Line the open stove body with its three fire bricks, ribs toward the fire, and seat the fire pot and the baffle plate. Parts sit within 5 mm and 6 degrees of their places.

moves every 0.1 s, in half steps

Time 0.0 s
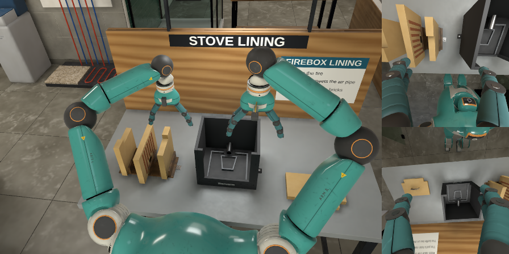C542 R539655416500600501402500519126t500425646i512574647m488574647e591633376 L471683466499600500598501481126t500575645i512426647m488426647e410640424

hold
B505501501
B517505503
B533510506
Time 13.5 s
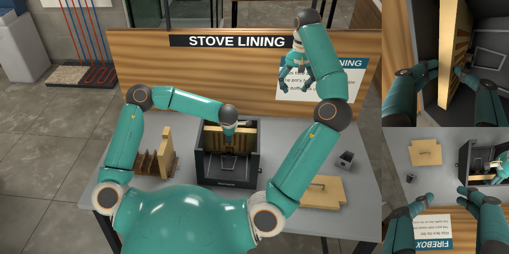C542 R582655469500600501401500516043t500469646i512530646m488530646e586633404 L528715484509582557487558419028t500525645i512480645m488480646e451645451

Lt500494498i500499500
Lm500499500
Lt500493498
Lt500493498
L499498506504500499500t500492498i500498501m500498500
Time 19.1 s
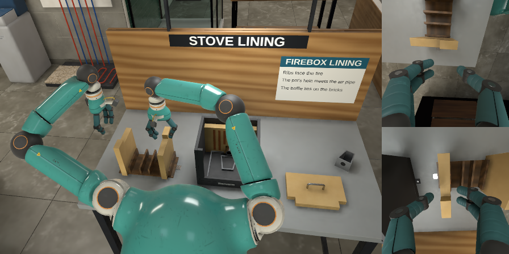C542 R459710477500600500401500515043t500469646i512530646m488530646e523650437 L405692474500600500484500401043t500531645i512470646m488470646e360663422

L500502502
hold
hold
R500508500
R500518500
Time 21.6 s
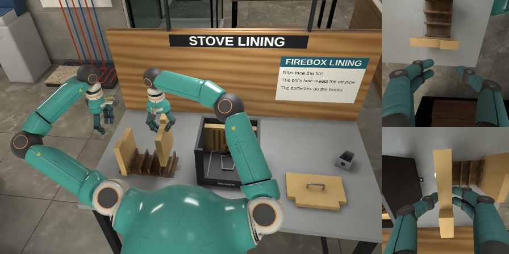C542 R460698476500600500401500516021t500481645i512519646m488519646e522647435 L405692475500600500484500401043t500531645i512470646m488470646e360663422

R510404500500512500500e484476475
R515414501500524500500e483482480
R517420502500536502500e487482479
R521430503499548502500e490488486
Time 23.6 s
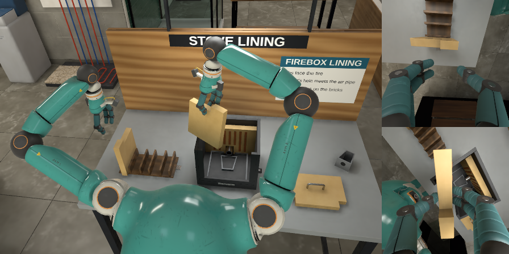C542 R507668462488599503569507572021t500481645i512519646m488519646e571635420 L405692475500600500484500401043t500531645i512470646m488470646e360663422

R561506473491566504500
R554514478491564504500e557514472
R544524487491562504500e551522481
R531542499491560504500
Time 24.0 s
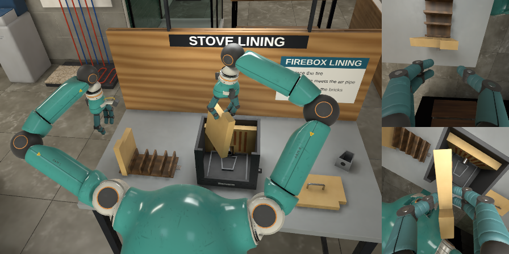C542 R518673458485599503594514532021t500481645i512519646m488519646e584638415 L405693475500600500484500401043t500531645i512470646m488470646e360663422

R516556508493556504500
R505574519493552504500
R494584526493548504500
R492586527493538506500
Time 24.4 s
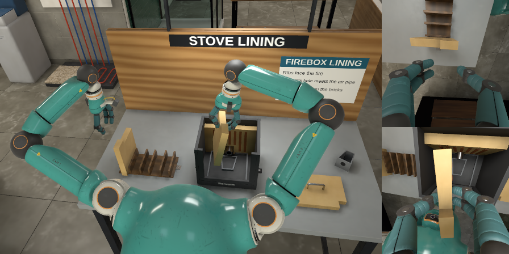C542 R519689462483598503598517495021t500481645i512519646m488519646e588642416 L405693475500600500484500401043t500531645i512470646m488470646e360663422

R493584522496528509500e513522511
R497576515498518511500e519520502
R502566508501508512500e520520499
R503548503500502510500e520518497
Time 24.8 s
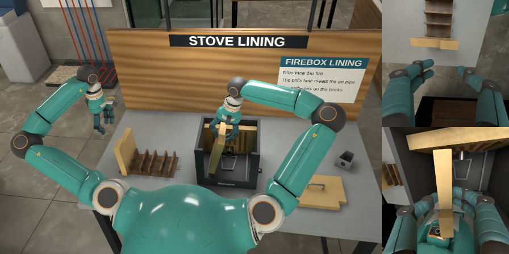C542 R518706465476597504595525484021t500481645i512519646m488519646e592647417 L405692475500600500484500401043t500531645i512470646m488470646e360663422

R502530501502500508500e514514499
R500514502e508508498
hold
hold
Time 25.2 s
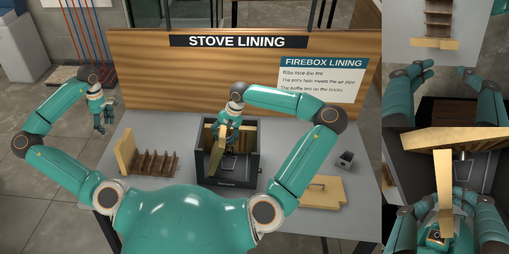C542 R518709466473596505595527484021t500481645i512519646m488519646e593649417 L405693475500600500484500401043t500531645i512470646m488470646e360663422

hold
R500496502
R499496506
R495494512501498498500
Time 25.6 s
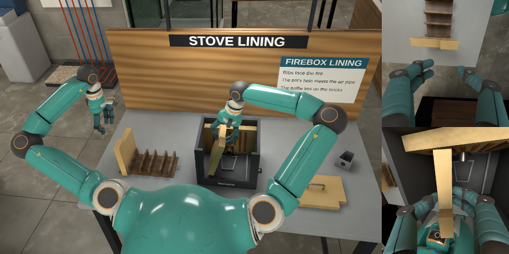C542 R518708467474596505595527484021t500481645i512519646m488519646e593649417 L405693475500600500484500401043t500531645i512470646m488470646e360663422

R489494513
R480496511
R471500507
R466502506
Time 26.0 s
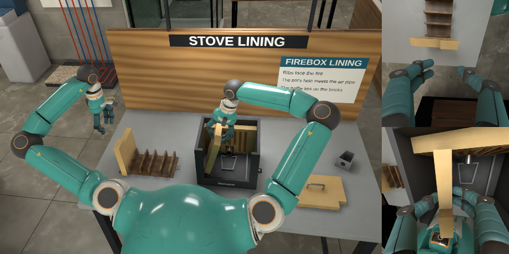C542 R513708469475597505595526485021t500481645i512519646m488519646e589648421 L405693475500600500484500401043t500531645i512470646m488470646e360663422

R468504506
R480512503
R492520500
R500524500
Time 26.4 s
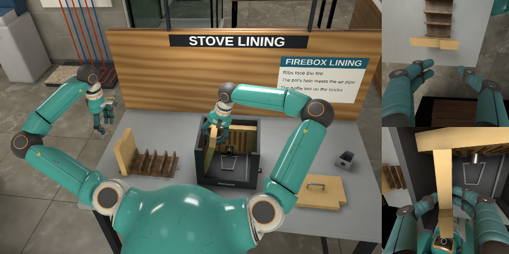C542 R510712469475597505595526485021t500481645i512519646m488519646e586649424 L405693475500600500484500401043t500531645i512470646m488470646e360663422

R500524500
R500518500
R500510500
R502504500
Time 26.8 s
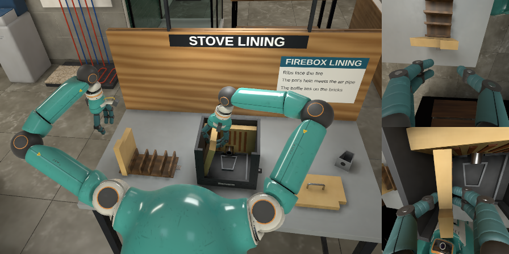C542 R510716469475597505595526485021t500481645i512519646m488519646e586650425 L405693475500600500484500401043t500531645i512470646m488470646e360663422

R502500500t500524489i500478491m500479492
hold
hold
R498498500501500504500t500513495i500489496m500489496
R498498500502500510500t500501500i500500501m500500501
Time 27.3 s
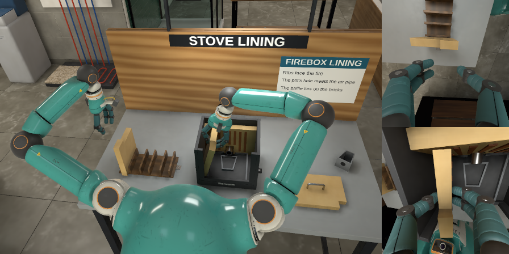C542 R509716469473596506595528485022t500480645i512519646m488519646e587650424 L405693475500600500484500401043t500531645i512470646m488470646e360663422

R498494500504500517500t500499500i500502500m500502500e523508486
R496492501504500524500t500499499i500502500m500502500
R496494501505500528500
R496494501505500530500
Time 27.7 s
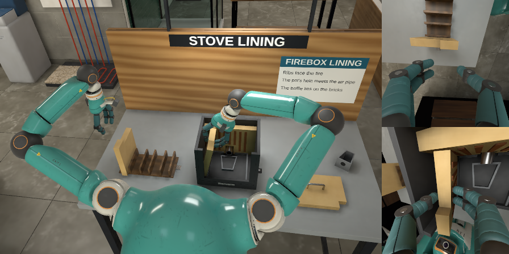C542 R508714469456590509589544486027t500478645i512522646m488522646e593654421 L405693475500600500484500401043t500531645i512470646m488470646e360663422

R496492501503500530500
R494492501503498530500t500501500
R494494499505498530500
R494494499505500530500t500499500
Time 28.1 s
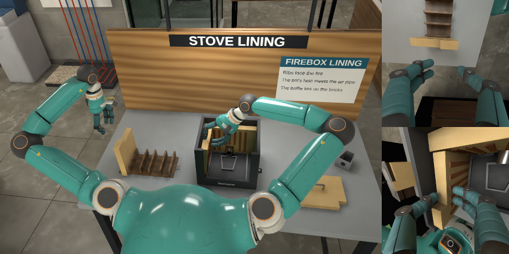C542 R507712470438577511577563489026t500479645i512522646m488522646e601660417 L405693475500600500484500401043t500531645i512470646m488470646e360663422

R496494499504500524500
R498496500502500516500t500498500i500501500m500501500
hold
hold
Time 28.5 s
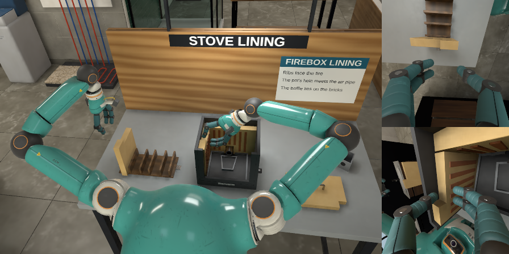C542 R506711470430571512570571489029t500477645i512523646m488523646e605665415 L405693475500600500484500401043t500531645i512470646m488470646e360663422

R500500500
hold
R500498500 L502502501500496500500
R502488500499500496500 L505510505498476500500
R504474499498500490500 L510520508498456500500
